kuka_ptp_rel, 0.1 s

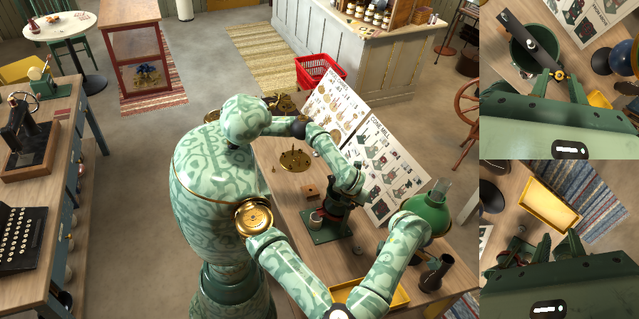R joints 107 78 -88 113 -126 124 31, 388 -386 276, -1 0 -100, -64 -77 0, 34. L joints 98 -18 -90 72 120 -133 -10, 445 -102 237, 35 25 -90, 57 -82 -1, 37. Torso joints 346. Base. Camera -99 -722 1174, 16 70 -69, 96 -26 -4

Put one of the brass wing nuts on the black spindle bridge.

L: PTP_REL {A1 -0.29, A2 0.09, A3 -0.13, A4 0.12, A5 -0.35, A6 0.19, A7 -0.05}
L: GRIP(27.2)
